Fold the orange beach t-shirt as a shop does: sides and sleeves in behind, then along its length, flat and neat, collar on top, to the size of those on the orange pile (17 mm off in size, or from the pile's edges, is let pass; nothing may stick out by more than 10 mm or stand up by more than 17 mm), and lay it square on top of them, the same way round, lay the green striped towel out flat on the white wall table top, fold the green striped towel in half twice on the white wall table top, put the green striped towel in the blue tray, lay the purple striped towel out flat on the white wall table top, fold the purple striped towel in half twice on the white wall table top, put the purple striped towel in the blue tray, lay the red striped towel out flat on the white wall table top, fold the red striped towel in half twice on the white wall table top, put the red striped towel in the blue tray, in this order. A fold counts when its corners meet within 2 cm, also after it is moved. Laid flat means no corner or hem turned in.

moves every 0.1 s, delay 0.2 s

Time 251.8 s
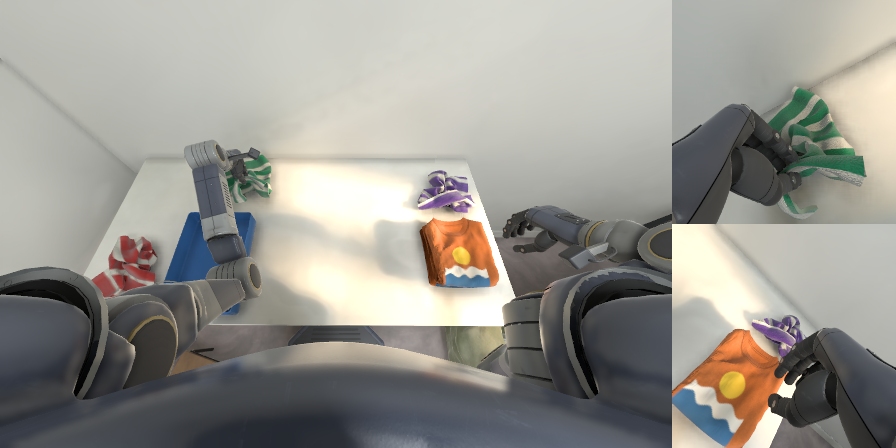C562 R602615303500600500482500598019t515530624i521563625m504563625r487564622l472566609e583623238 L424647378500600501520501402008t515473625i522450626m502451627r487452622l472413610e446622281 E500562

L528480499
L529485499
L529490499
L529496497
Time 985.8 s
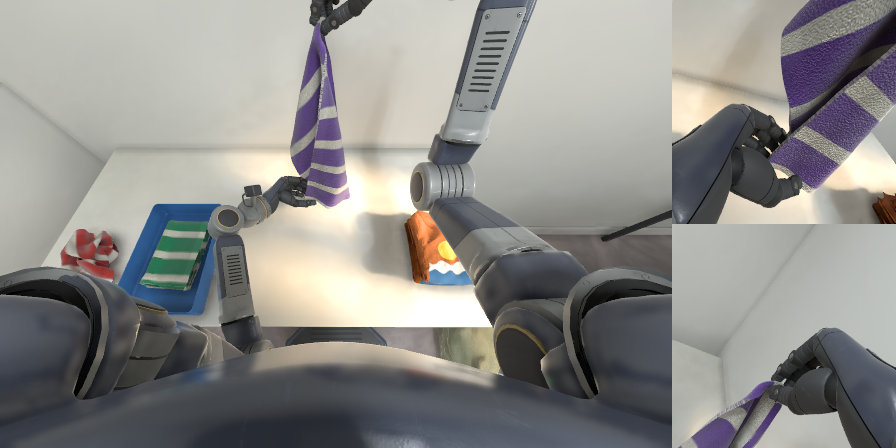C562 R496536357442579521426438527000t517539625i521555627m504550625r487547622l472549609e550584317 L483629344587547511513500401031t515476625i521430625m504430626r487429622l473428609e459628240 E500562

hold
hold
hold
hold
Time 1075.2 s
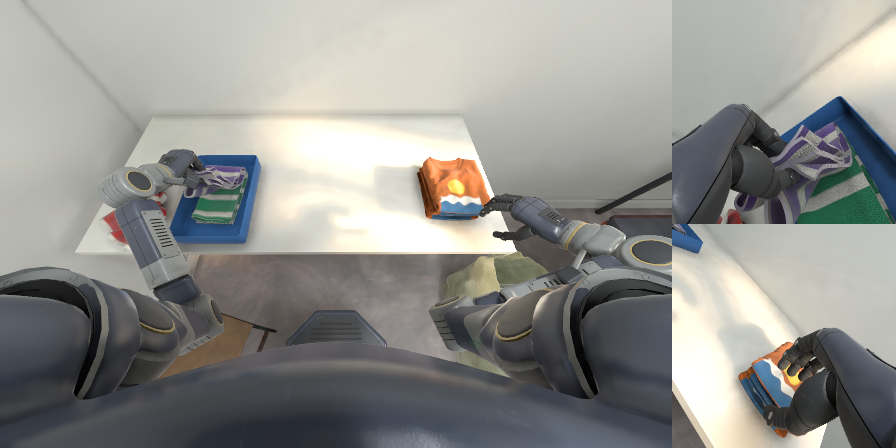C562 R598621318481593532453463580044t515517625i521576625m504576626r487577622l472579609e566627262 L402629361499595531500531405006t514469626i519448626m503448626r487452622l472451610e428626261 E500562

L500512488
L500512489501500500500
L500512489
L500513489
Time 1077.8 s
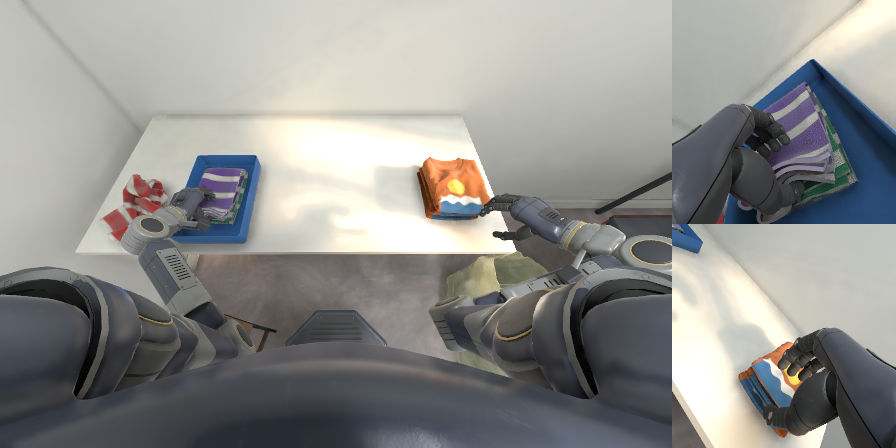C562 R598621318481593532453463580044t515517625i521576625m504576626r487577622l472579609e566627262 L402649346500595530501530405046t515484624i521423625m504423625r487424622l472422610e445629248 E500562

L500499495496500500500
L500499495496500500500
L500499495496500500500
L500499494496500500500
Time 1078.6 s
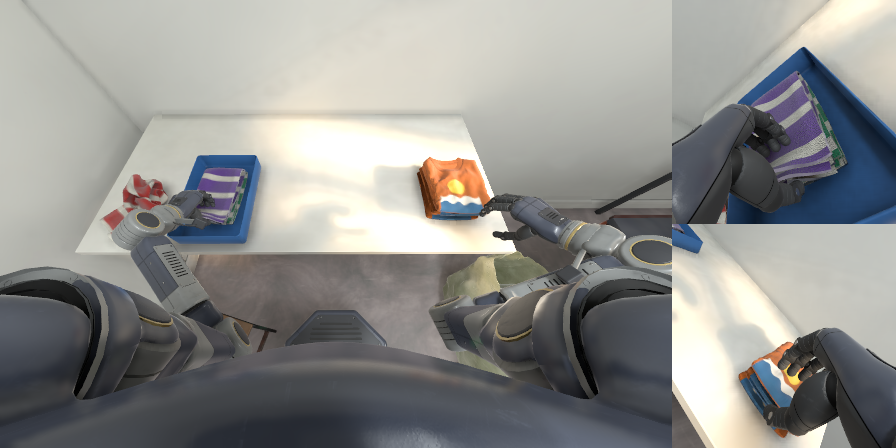C562 R598621318481593532453463580044t515517625i521576625m504576626r487577622l472579609e566627262 L402649341500598518501518402044t515483624i521424625m504423625r488423622l472421609e443629249 E500562

hold
L500494498t500499500r500503500l500504500
L500489498499500500500t500493499i500503500m500501500
L499484497498499500500t500497500m500503500
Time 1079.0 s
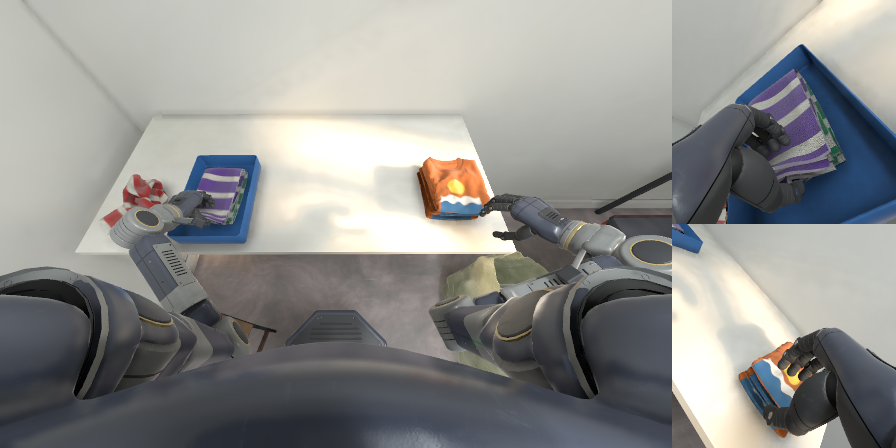C562 R598621318481593532453463580044t515517625i521576625m504576626r487577622l472579609e566627262 L402649341500599516501516401044t515483624i521424625m504423625r488423622l472421609e443629250 E500562

L499480497498498500500t500496500i500502500m500501500
L497480496498497500500t501489498i500505499m500503499
L494482494498495499500t500499500i500501500m500501500e488498503
L487484493499494499500t500504501m500502501
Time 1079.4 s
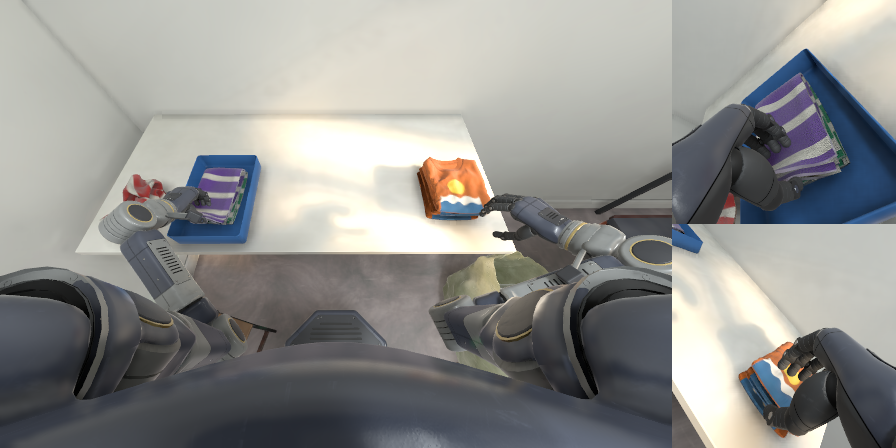C562 R598621318481593532453463580044t515517625i521576625m504576626r487577622l472579609e566627262 L402642340499599514502514401038t515479624i521426625m504425625r488426622l472425609e440629251 E500562

L480485493499492500500
L476488493499491500500
L473490492500491500500t500501500
L472493492500491500500
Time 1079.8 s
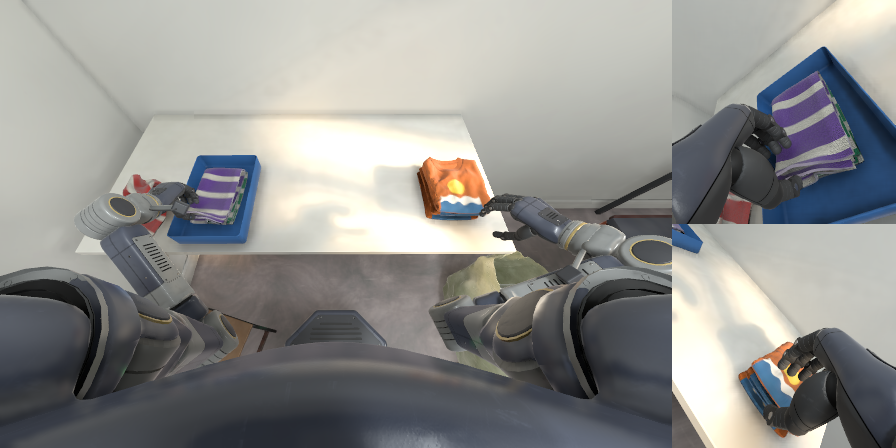C562 R598621318481593532453463580044t515517625i521576625m504576626r487577622l472579609e565627262 L396635337499599511511511401036t515478624i521428625m504427625r488426622l472425609e435628253 E500562

L474496493499490500500
L475499493499490500500
L475501493499490500500
L474501493499490500500
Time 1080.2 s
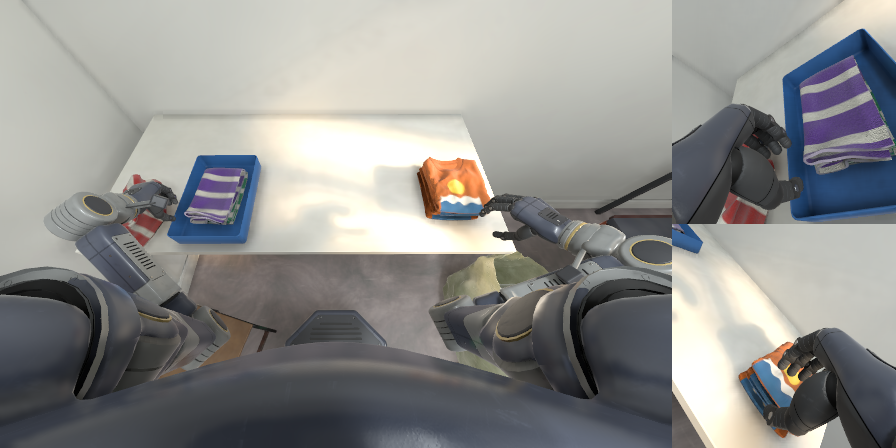C562 R598621318481593532453463580044t515517625i521576625m504576626r487577622l472579609e566627262 L385632334497599510525510404036t515479625i521428625m504427626r488426622l472425609e431627255 E500562

L474501493499489500500
L474502493499489500500
L475502493499490500500
L476503493499490500500
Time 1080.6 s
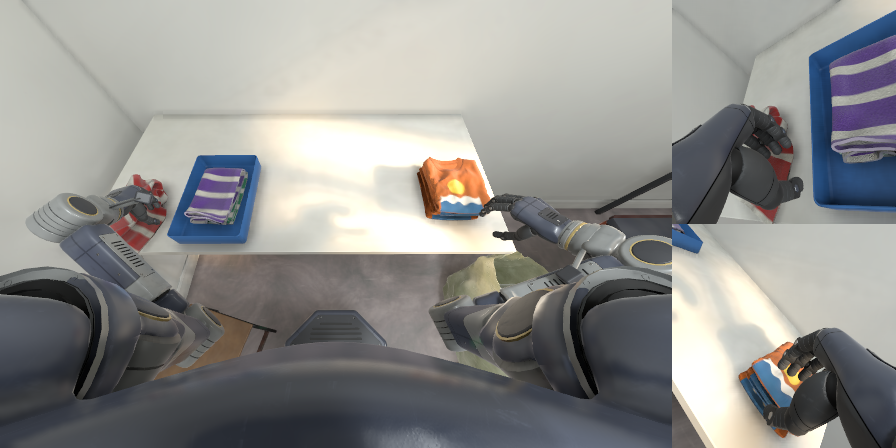C562 R598621318481593532453463580044t515517625i521576625m504576626r487577622l472579609e566627262 L373633332496600508540509409036t515479625i521428625m504427626r488426622l472425609e428626256 E500562

L477503494500490500500
L478505494500491500500
L479506494499492500500
L479509495499493500500
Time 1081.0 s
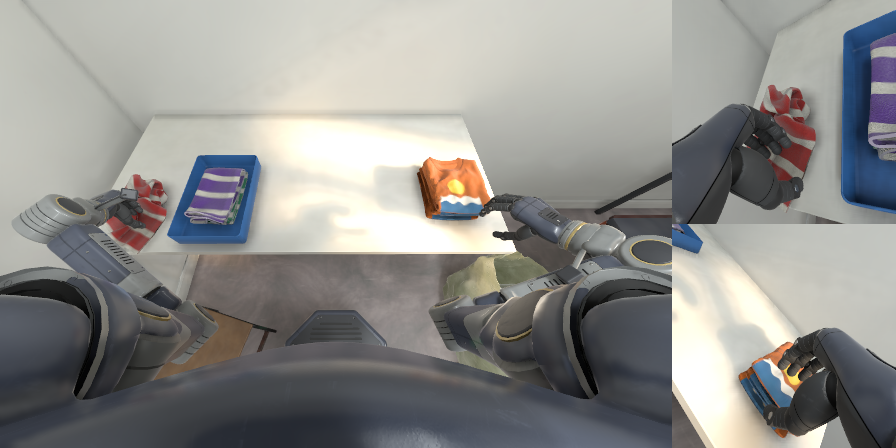C562 R598621318481593532453463580044t515517625i521576625m504576626r487577622l472579609e566627262 L362635329496600506554507416036t515479625i521428625m504427626r488426622l472425609e425625258 E500562

L480513495500493499500
L481516495500493500500
L482518495500493500500
L484518496500494500500
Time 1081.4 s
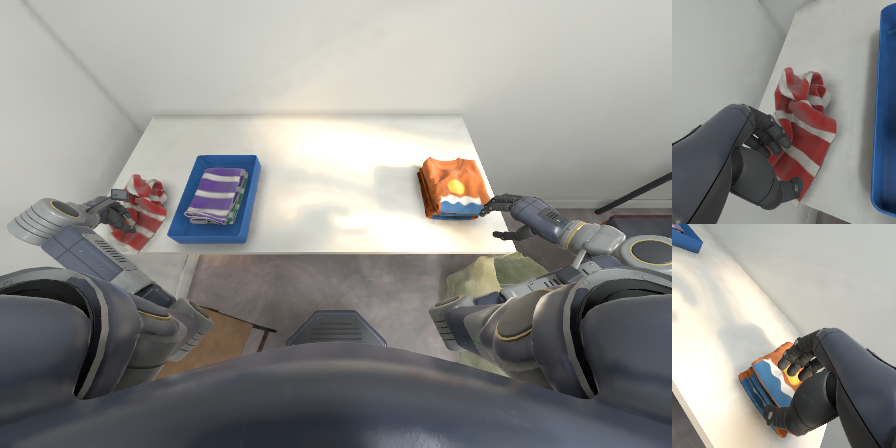C562 R598621318481593532453463580044t515517625i521576625m504576626r487577622l472579609e566627262 L353639327497600505563506423036t515479625i521428625m504427626r488426622l472425609e422624259 E500562

L487517496500495500500e497500497
L490514497500496500500
L493510498500497500500
L497504499
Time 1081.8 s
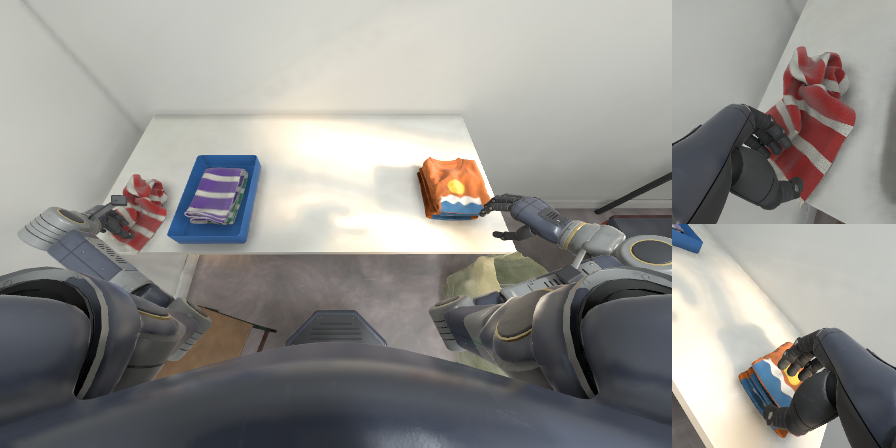C562 R598621318481593532453463580044t515517625i521576625m504576626r487577622l472579609e566627262 L346647325497600504570505429036t515479625i521428625m504427626r488426622l472425609e421624258 E500562

L500501499
hold
hold
L500501497500498500500
L500503495500496500500
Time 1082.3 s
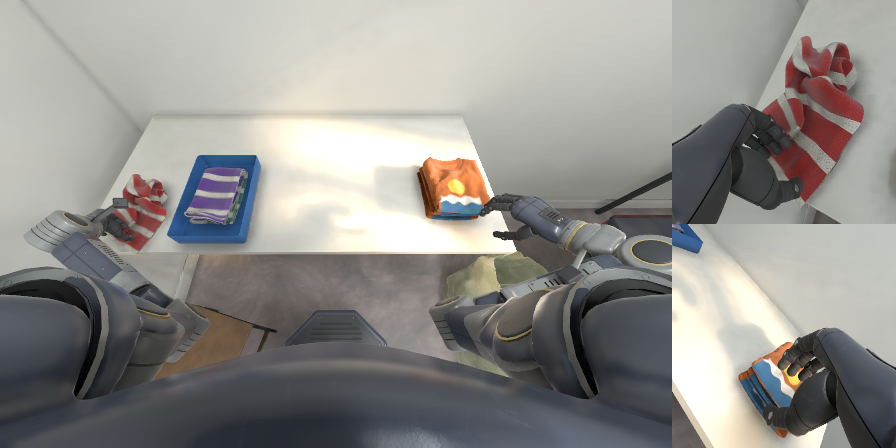C562 R598621318481593532453463580044t515517625i521576625m504576626r487577622l472579609e566627262 L344650325497600504572505431036t515479625i521428625m504427626r488426622l472425609e421623258 E500562

L500506494500494500500
L500507494500493500500
L500509493500492500500
L501511493500492500500
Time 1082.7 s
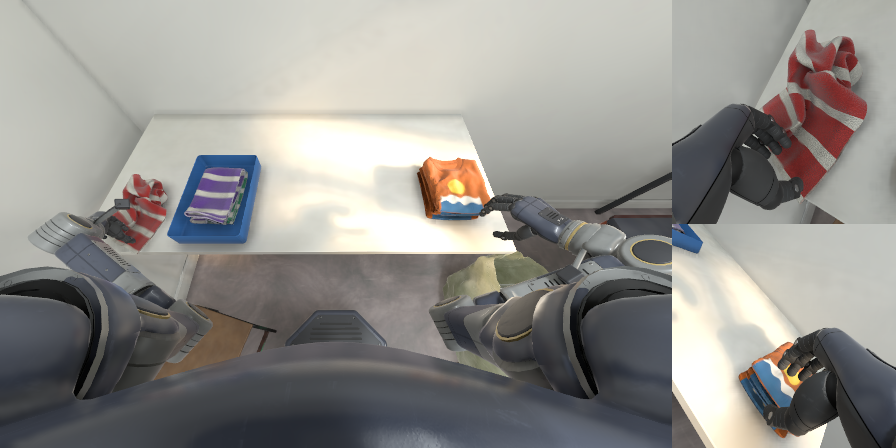C562 R598621318481593532453463580044t515517625i521576625m504576626r487577622l472579609e566627262 L344651324496600503576505435036t515479625i521428625m504427626r488426622l472425609e423624258 E500562

L500512495500493500500
L500512497500494500500
L500511499500496500500
L500510499500497501500
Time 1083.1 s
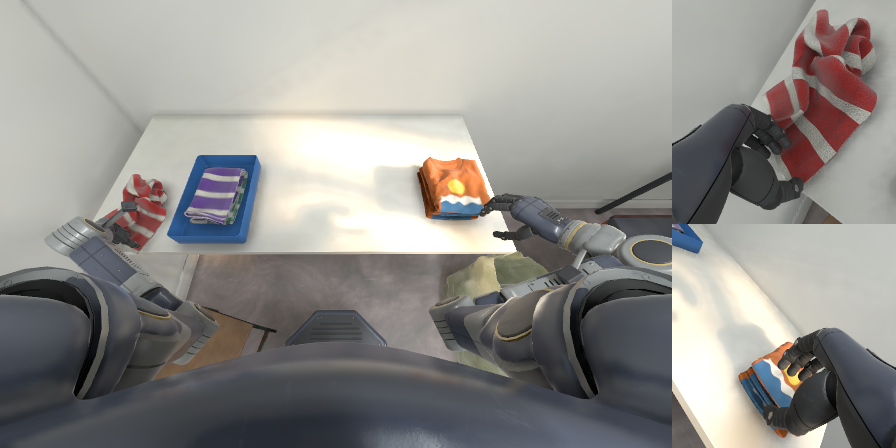C562 R598621318481593532453463580044t515517625i521576625m504576626r487577622l472579609e566627262 L344656321496600503583505444036t515479625i521428625m504427626r488426622l472425609e425625257 E500562

L501508499
L501505499500499500500
L500502499
hold
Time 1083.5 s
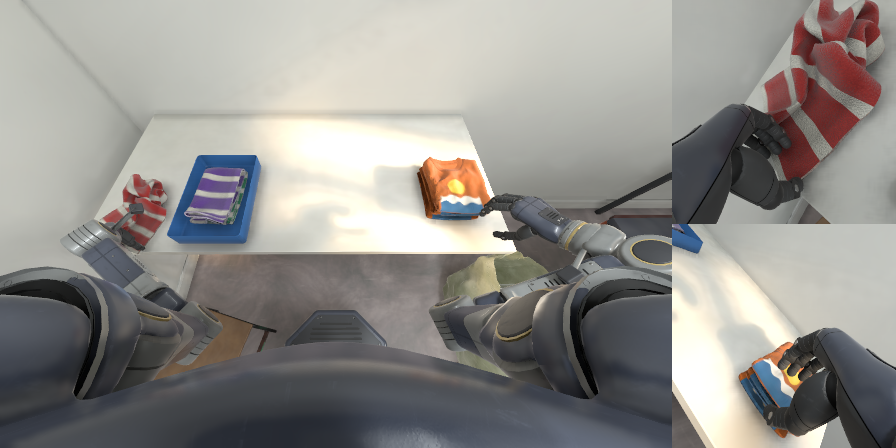C562 R598621318481593532453463580044t515517625i521576625m504576626r487577622l472579609e566627262 L344661321495600503585505448036t515479625i521428625m504427626r488426622l472425609e427626257 E500562

hold
L499501500t500495500i500504500m500505500r500505500l500505500
hold
L498500501t500495500i500504500m500505500r500505500l500505500
L498500501t500495500i500504500m500505500r500505500l500505500
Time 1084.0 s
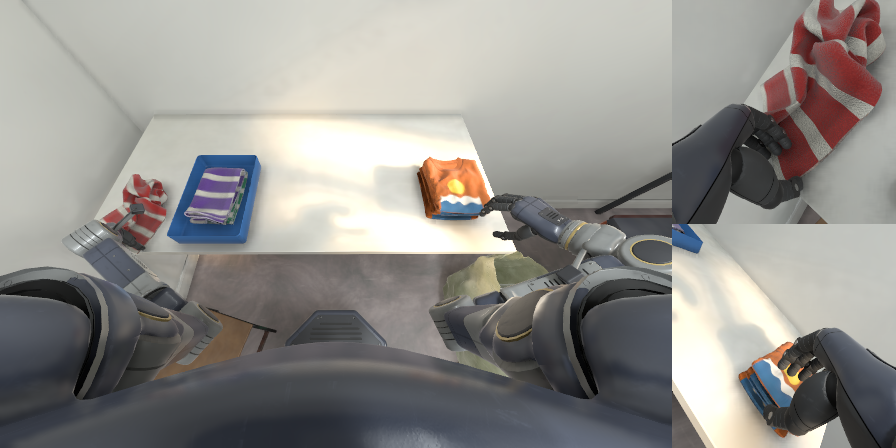C562 R598621318481593532453463580044t515517625i521576625m504576626r487577622l472579609e566627262 L343661321495600503586505449032t515477625i521430625m504430625r488429622l472428609e427626257 E500562

L498501501t500495500i500504500m500505500r500505500l500505500
L498501500t500495500i500504500m500505500r500506500l501505500
L498501500t500495500i500504500m500505500r500506500l501506500
L498501500t500495500i500504500m500505500r500506500l500505500
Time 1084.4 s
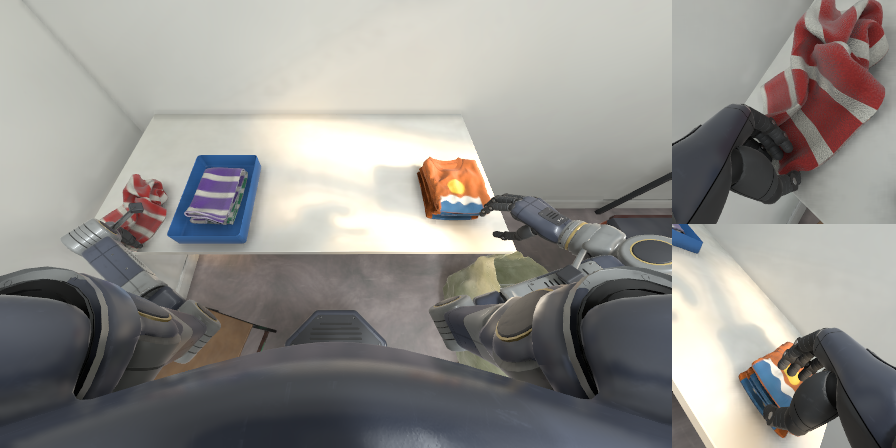C562 R598621318481593532453463580044t515517625i521576625m504576626r487577622l472579609e566627262 L342661322495600503586505449020t515471625i521435625m504436625r488436622l472434609e426625258 E500562

L498501501t500495500i500504500m500505500r500506500l500505500
L498501501t500495500i500504500m500505500r500506500l500505500
L498501500t500495500i500504500m500505500r500506500l500505500
L498501500t500494499i500504500m500505500r500506500l500505500
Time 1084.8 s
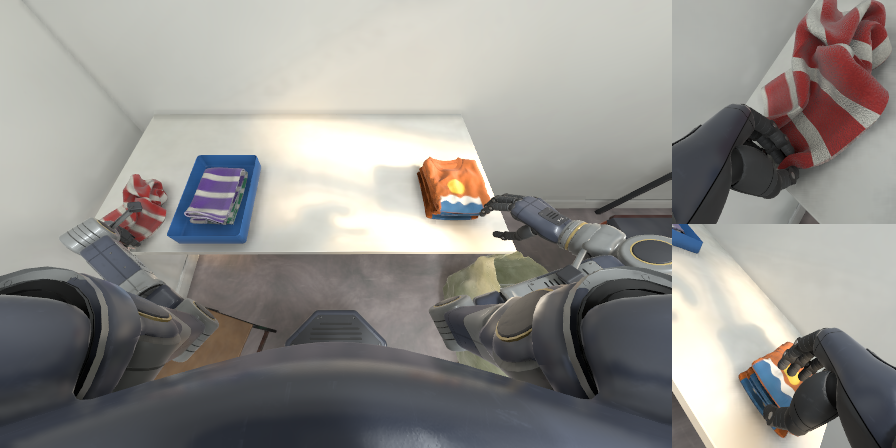C562 R598621318481593532453463580044t515517625i521576625m504576626r487577622l472579609e566627262 L341661323495600503586505449009t515465625i521440625m504442625r488443622l472441609e425625258 E500562

Lt500492499i500504500m500505500r500506500l500505500
Lt500497499i500505500m500506500r500505499l500506500
Li500506500m500502499
Li500507500
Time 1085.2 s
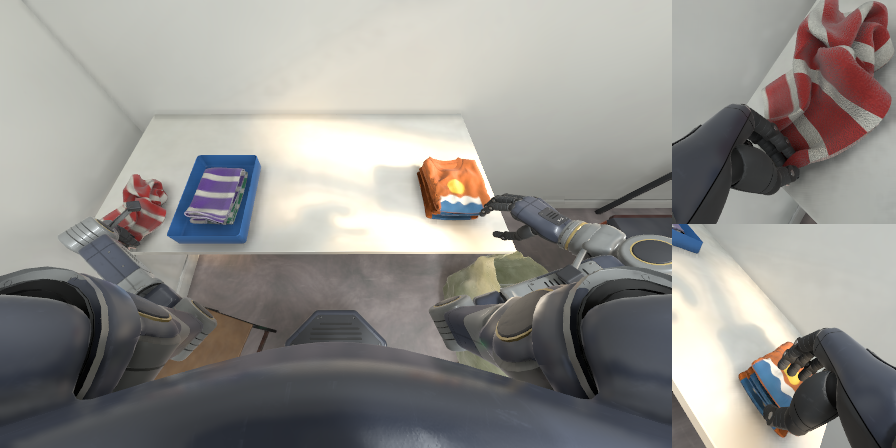C562 R598621318481593532454463580044t515517625i521576625m504576626r487577622l472579609e566627262 L340661323495600503586505449006t515465626i521443626m504446626r487451622l472447609e424625259 E500562

Li500508499
Lt500492498i500505498m500502499
Lt501485496i499507497m500504499
Lt501479493i499510496m500505498
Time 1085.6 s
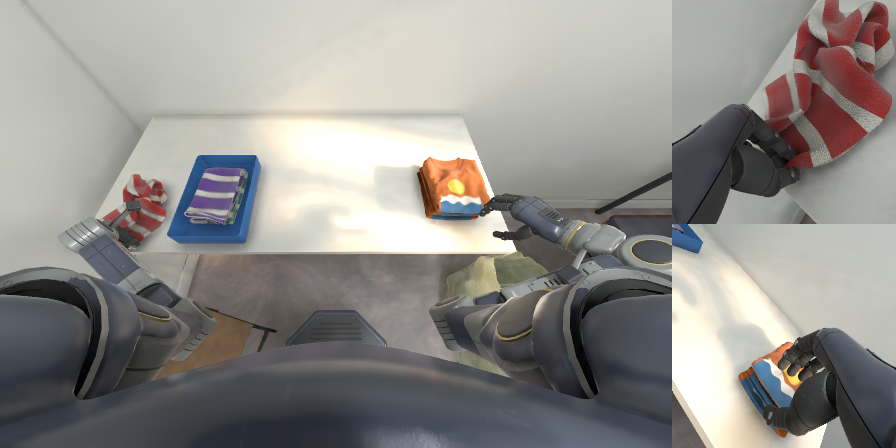C562 R598621318481593532453463580044t515517625i521576625m504576626r487577622l472579609e566627262 L340661323495600503586505449004t515467626i521448626m504446625r487453621l472451609e424625259 E500562

Lt502478492i499512495m501506497
hold
L500500499m501505498
L500498499
L500496499501500501500
L500492499501500502500
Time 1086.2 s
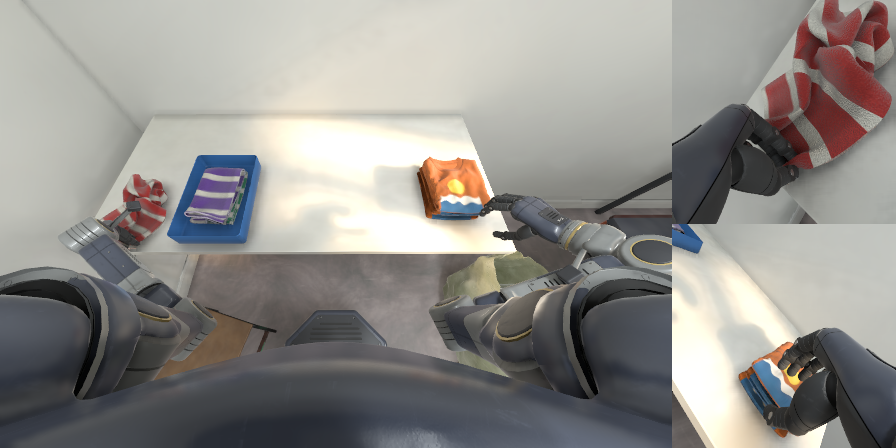C562 R598621318481593532453463580044t515517625i521576625m504576626r487577622l472579609e566627262 L341661323496600503586505449002t515464625i521447626m504447625r487453621l472451609e424625259 E500562

L500489498501500503500
L501487499502500503500
L501488499502500503500
L500490499
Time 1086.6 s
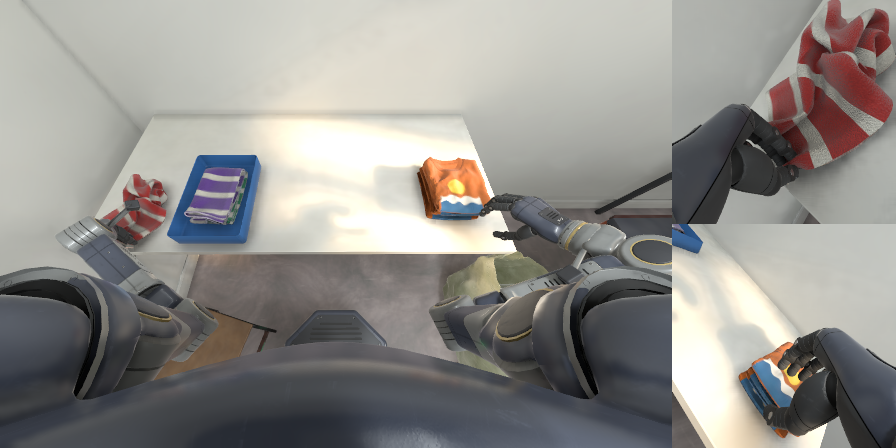C562 R598621318481593532453463580044t515517625i521576625m504576626r487577622l472579609e566627262 L341658323493600504585508449002t515464625i521448626m504447626r487453621l472451609e425625258 E500562

L500494499501500501500
L500496499
hold
hold
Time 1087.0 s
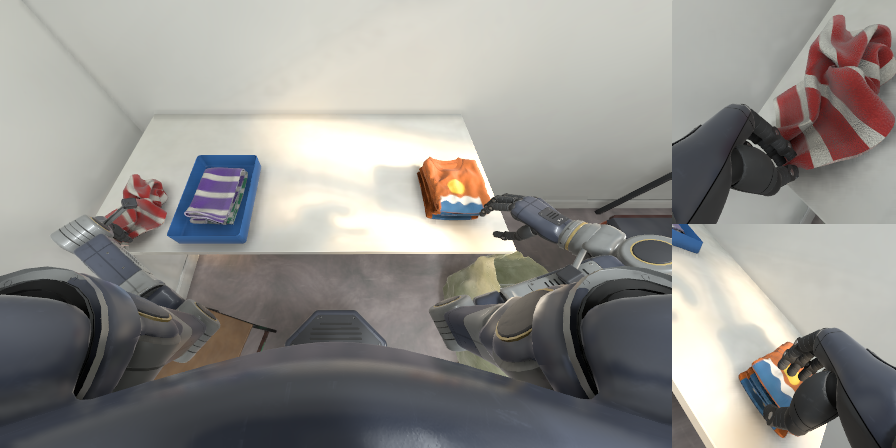C562 R598621318481593532453463580044t515517625i521576625m504576626r487577622l472579609e566627262 L341654323490599506585512449002t515464625i521448626m504447626r487453621l472451609e426625258 E500562

L500499500
L499494502500500501500
L499488504501501501500
L499481506501502502500
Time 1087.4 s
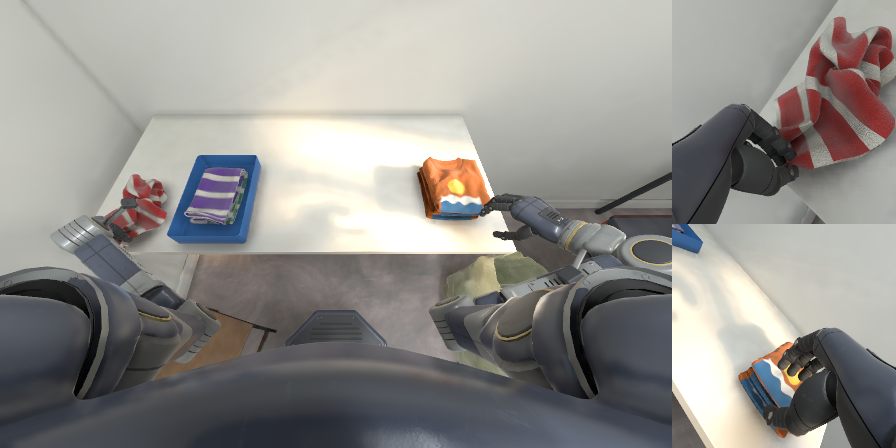C562 R598621318481593532453463580044t515517625i521576625m504576626r487577622l472579609e566627262 L341654323490599506585512449002t515464625i521448626m504447626r487453621l472451609e426625258 E500562

L498475507502502503500
L497470510502502503500
L497468511502503503500
L498466511503503504500
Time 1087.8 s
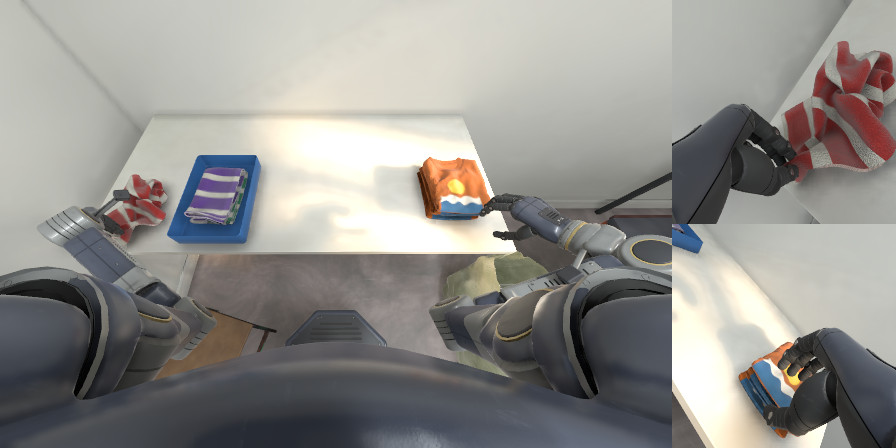C562 R598621318481593532453463580044t515517625i521576625m504576626r487577622l472579609e566627262 L339645326486599509583516447002t515464625i521447626m504447626r487453621l472451609e424624259 E500562

L498466510503503504500
L498466510503502504500e487493505
L499467510503502503500
L499466509503502503500
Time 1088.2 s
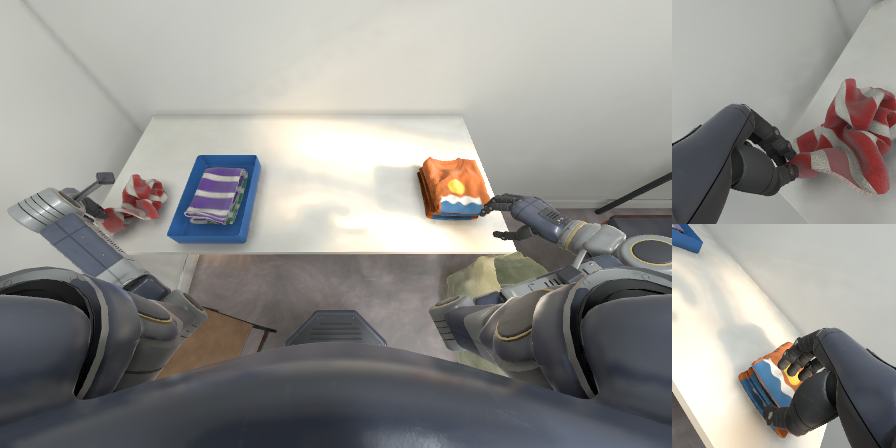C562 R598621318481593532453463580044t515517625i521576625m504576626r487577622l472579609e566627262 L338630332481597513580523444002t515464625i521447626m504447626r487453621l472451609e419622262 E500562

L500466509503502504500
L500466509503502505500
L500466510503502504500
L500466510503502504500
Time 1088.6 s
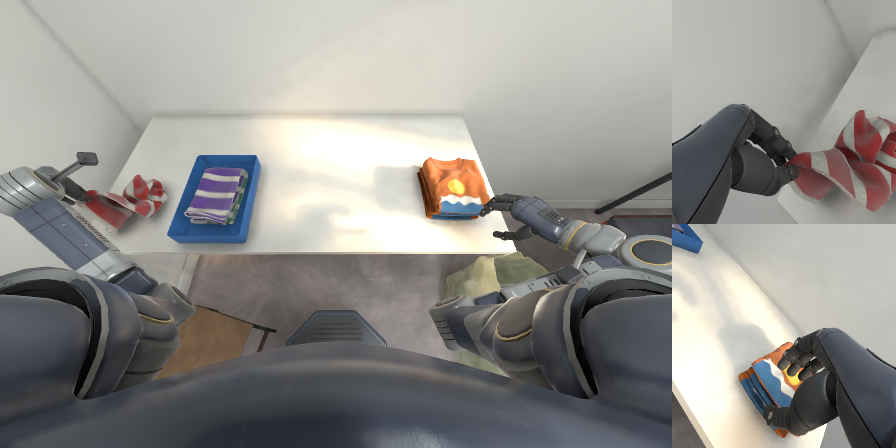C562 R598621318481593532453463580044t515517625i521576625m504576626r487577622l472579609e566627262 L338616336476596518577530443002t516464625i521447626m504446626r487453621l472451609e414619265 E500562

L500466509503502504500
L500466508504502504500
L500465508504503504500
L501465507503503504500e487487506
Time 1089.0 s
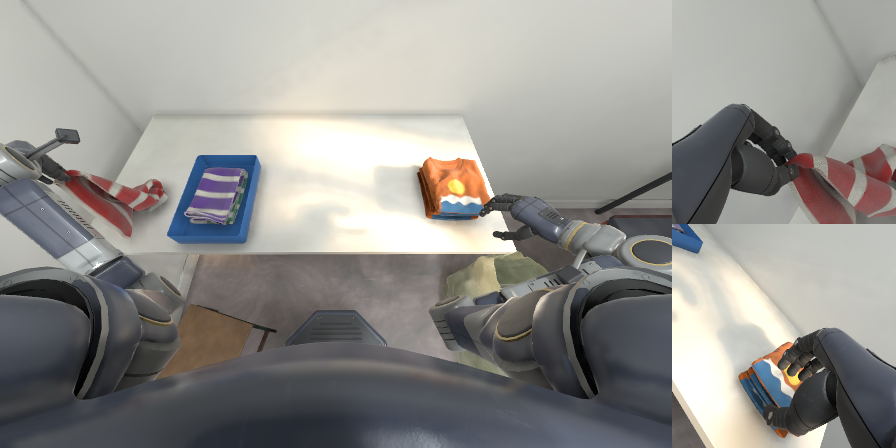C562 R598621318481593532453463580044t515517625i521576625m504576626r487577622l472579609e566627262 L337601341471593523573537442001t516463625i521447626m504446626r487453621l472451609e409615269 E500562

L501465507503502504500e487487506
L501466507504502504500
L502466508504503504500
L502465507503503504500
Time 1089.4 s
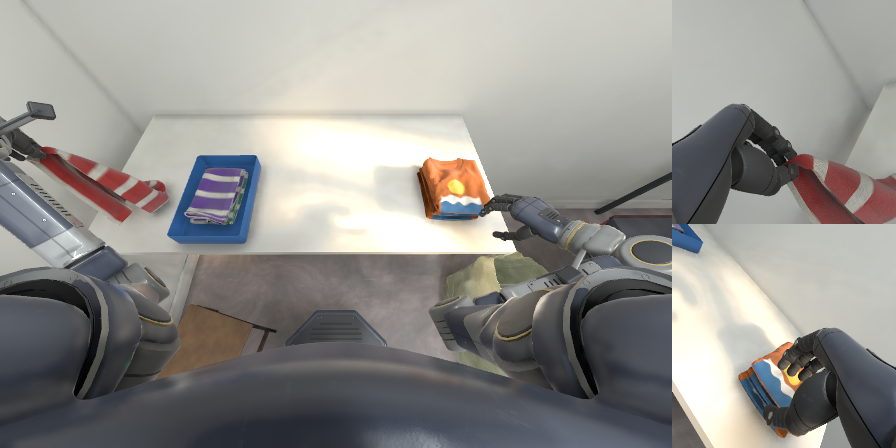C562 R598621318481593532453463580044t515517625i521576625m504576626r487577622l472579609e566627262 L337586345466590528569544442001t516463625i522447626m504446626r487453621l472451609e404609272 E500562

L503465507503503504500
L503465506504503504500
L503465506504502504500
L503465506504502503500
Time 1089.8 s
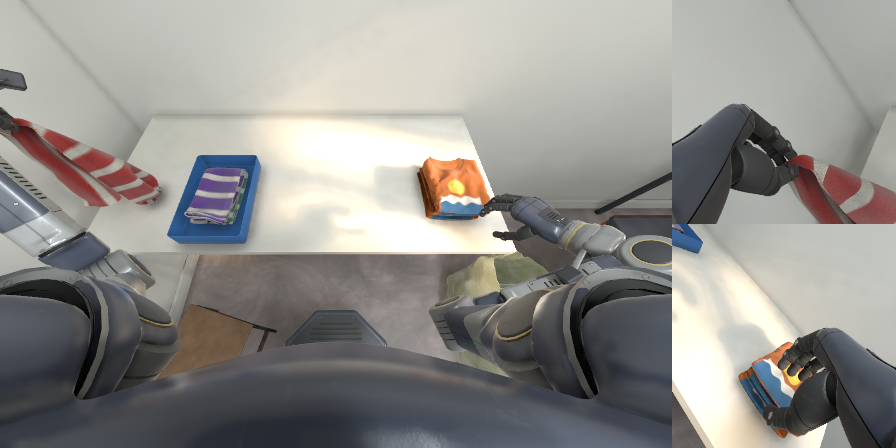C562 R598621318481593532453463580044t515517625i521576625m504576626r487577622l472579609e566627262 L338571349463586534563551441001t516463625i522447626m504446626r487453621l472451609e399603277 E500562

L504465506504503503500
L504466505504503504500
L504466505503503504500e490481506
L504465504503504503500
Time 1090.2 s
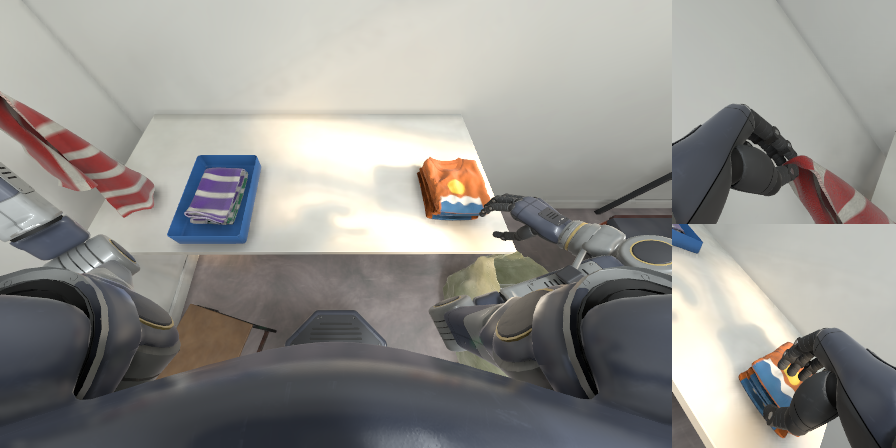C562 R598621318481593532453463580044t515517625i521576625m504576626r487577622l472579609e566627262 L339556353460582541558557442001t516463625i522447626m504446626r487453621l472451609e395595281 E500562

L505465504504504503500
L506465504504504503500
L507465504504503503500
L508465504504504503500
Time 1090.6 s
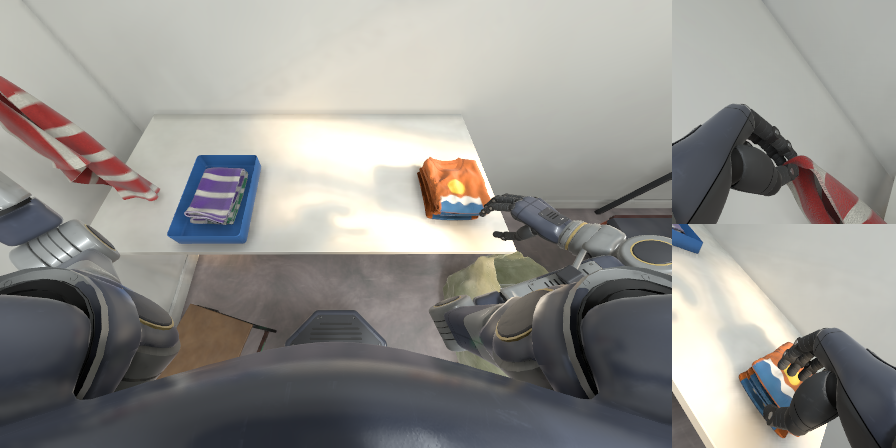C562 R598621318481593532453463580044t515517625i521576625m504576626r487577622l472579609e566627262 L341541355458578547552563442001t516463625i522447626m504446626r487453621l472451609e392587284 E500562

L509466504504504503500
L509469502504504503500
L508472502503504503500
L506478501503502502500
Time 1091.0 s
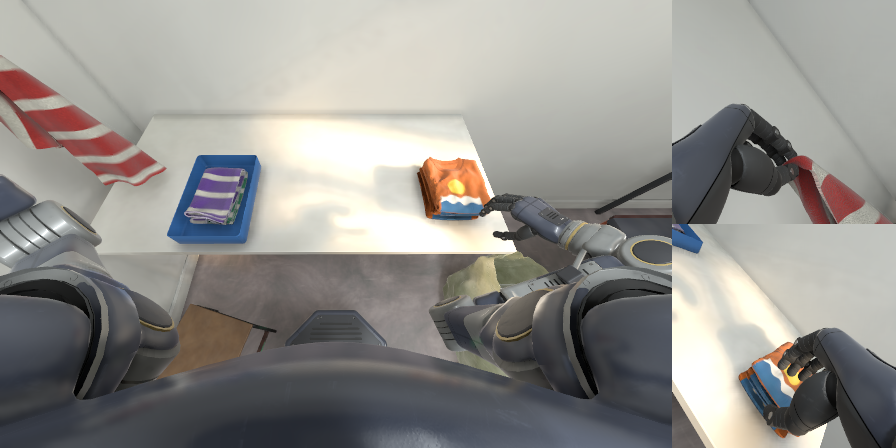C562 R598621318481593532453463580044t515517625i521576625m504576626r487577622l472579609e566627262 L344526358458574553546568442001t516463625i522447626m504446626r487453621l472451609e390578287 E500562

L505484500502502501500
L503491500501501501500
hold
hold
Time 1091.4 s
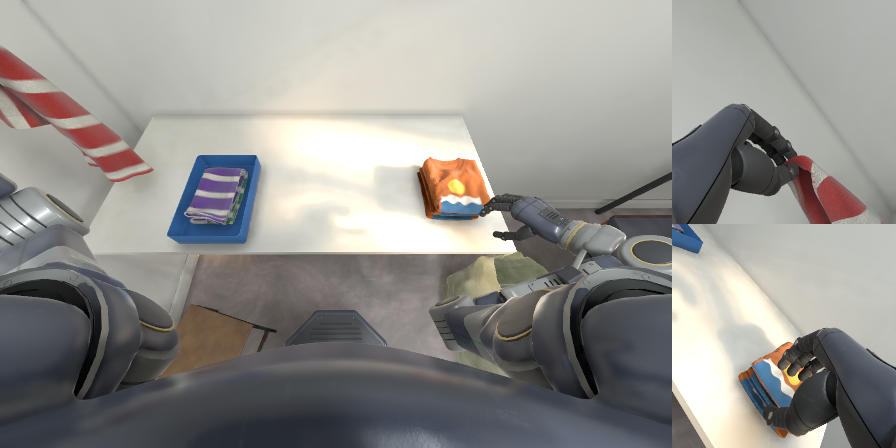C562 R598621318481593532453463580044t515517625i521576625m504576626r487577622l472579609e566627262 L346518359459571557542571443001t516463625i522447626m504446626r487453621l472451609e389572289 E500562

hold
hold
L501499498
hold
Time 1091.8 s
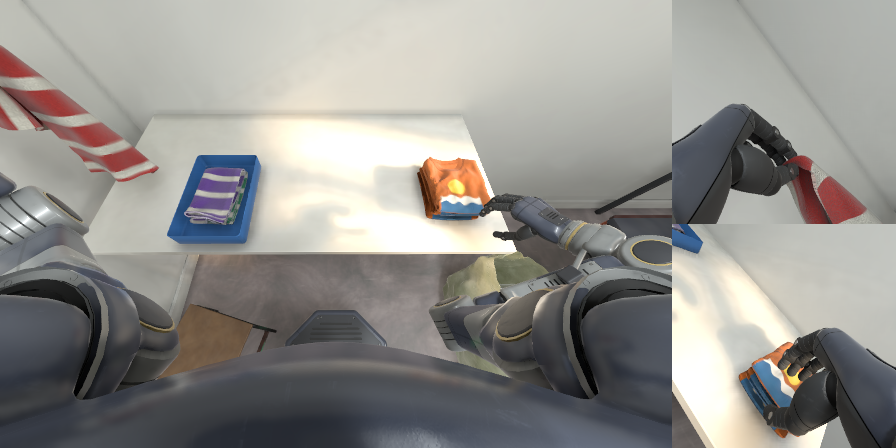C562 R598621318481593532453463580044t515517625i521576625m504576626r487577622l472579609e566627262 L346517359458571557542571443001t516463625i522447626m504446626r487453621l472451609e389572289 E500562

L502499498
hold
L501499498
hold
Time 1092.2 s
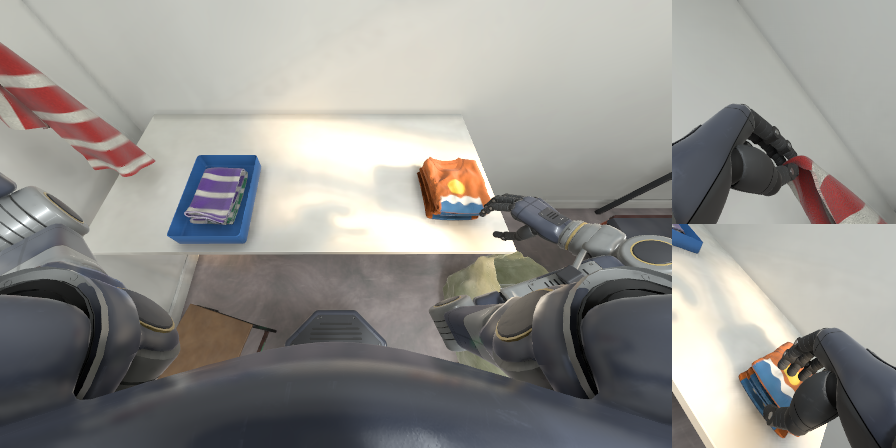C562 R598621318481593532453463580044t515517625i521576625m504576626r487577622l472579609e566627262 L346517359458570557542571443001t516463625i522447626m504446626r487453621l472451609e389572289 E500562

hold
hold
hold
hold
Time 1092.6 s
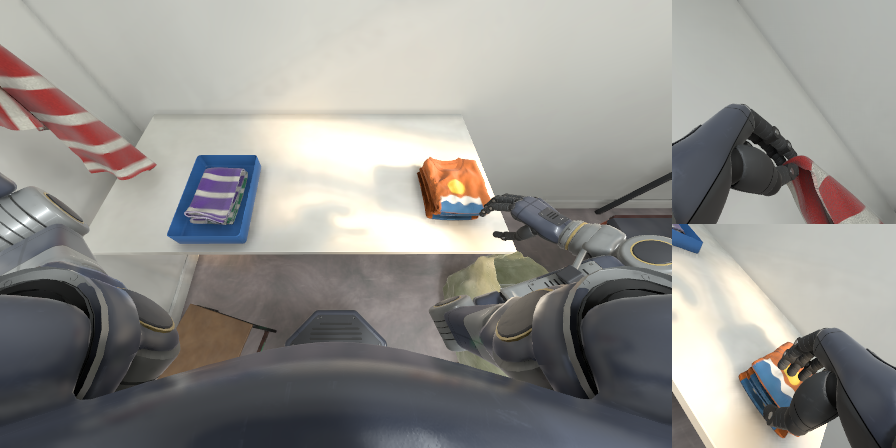C562 R598621318481593532453463580044t515517625i521576625m504576626r487577622l472579609e566627262 L346517359458571557542571443001t516463625i522447626m504446626r487453621l472451609e389572289 E500562

hold
hold
hold
hold
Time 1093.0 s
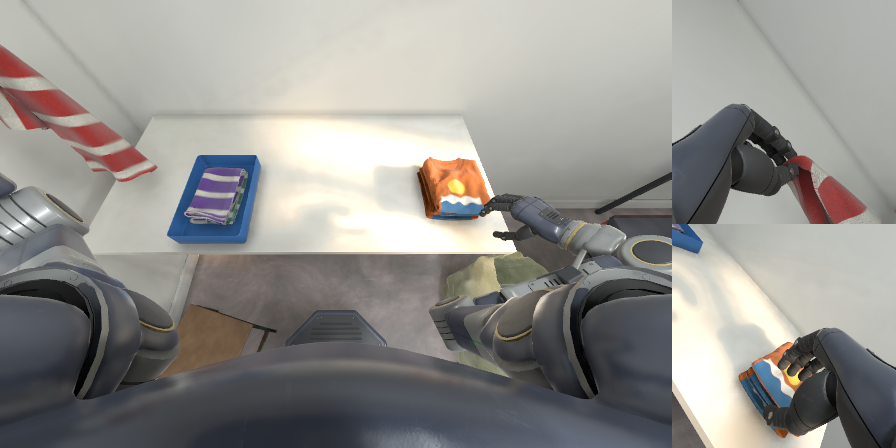C562 R598621318481593532453463580044t515517625i521576625m504576626r487577622l472579609e566627262 L346517359458571557542571443001t516463625i522447626m504446626r487453621l472451609e389572289 E500562

hold
hold
hold
hold
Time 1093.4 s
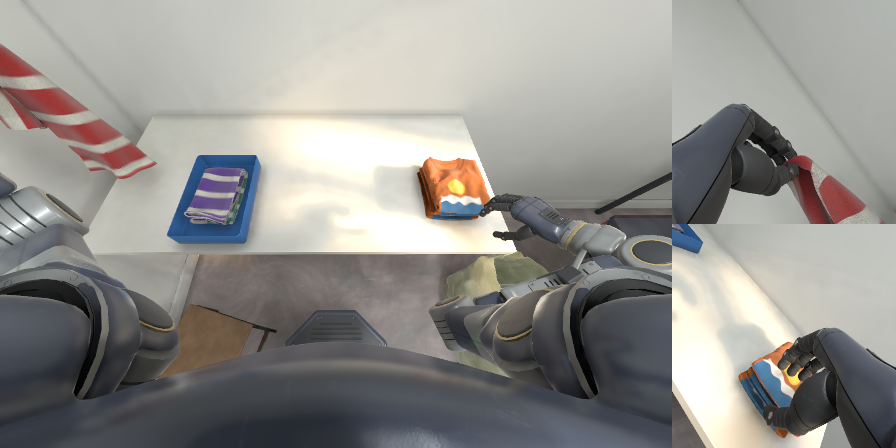C562 R598621318481593532453463580044t515517625i521576625m504576626r487577622l472579609e566627262 L346517359458571557542571443001t516463625i522447626m504446626r487453621l472451609e389572289 E500562

hold
hold
hold
hold
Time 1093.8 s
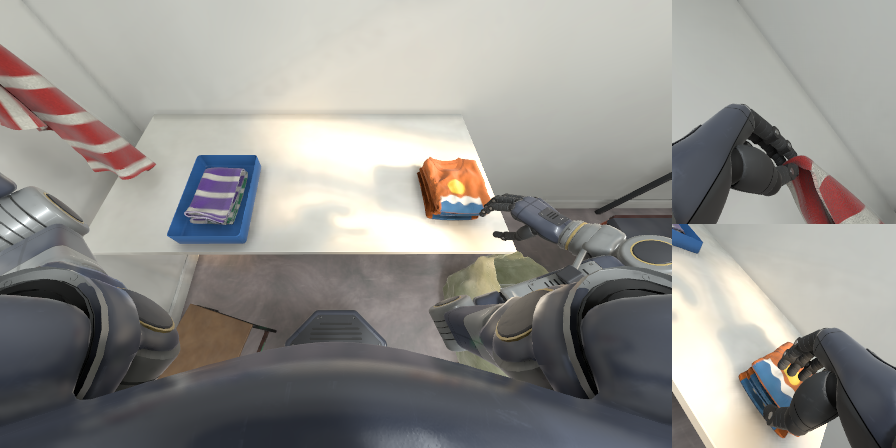C562 R598621318481593532453463580044t515517625i521576625m504576626r487577622l472579609e566627262 L346517359458571557542571443001t516463625i522447626m504446626r487453621l472451609e389572289 E500562

hold
hold
hold
hold
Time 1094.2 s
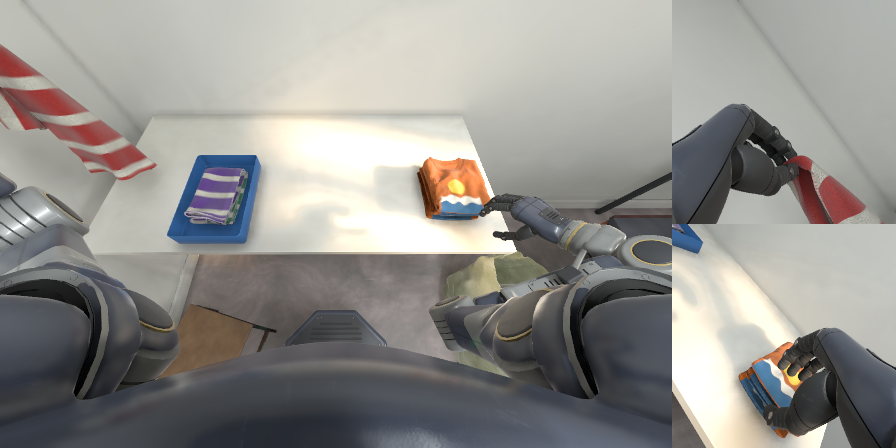C562 R598621318481593532453463580044t515517625i521576625m504576626r487577622l472579609e566627262 L346517359458571557542571443001t516463625i522447626m504446626r487453621l472451609e389572289 E500562

hold
R500500500t500504500i500497500m500496500r500496500l500497500 L506498500500501500500
R499500500500500501500t500506500i500495500m500494500r500495500l500496500 L511498502500502500500
R498500501i500495500r500495500l500496500 L517497504500503500500
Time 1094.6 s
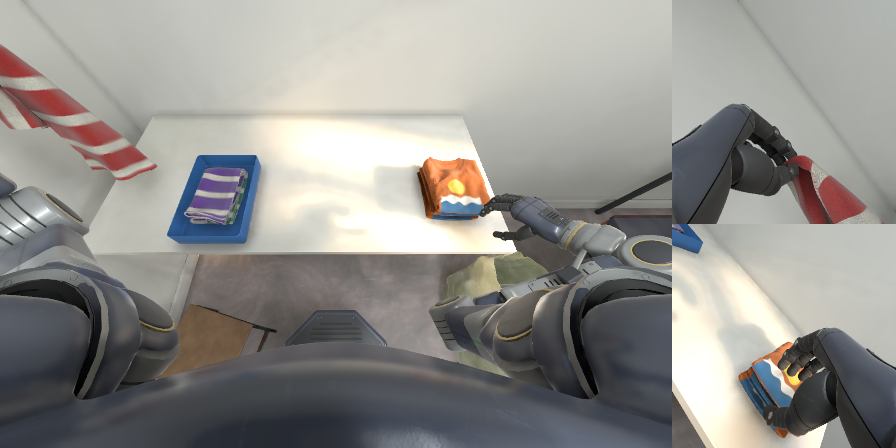C562 R598621318481593532453463580044t515517625i521576625m504576626r487577622l472579609e566627262 L346517359458571557542571443001t516463625i522447626m504446626r487453621l472451609e389572289 E500562

R498499501499501501500t500504499i500498500m500498499l500497500 L522497505500504500500e502499503
R497499502499502501500t500509498i500496499m500497499 L525496506500505500500
R495500502499502501500t500501500i500499500m500499500 L527496506500506500500
R494500503498501502500m500501500 L529496507500506500500
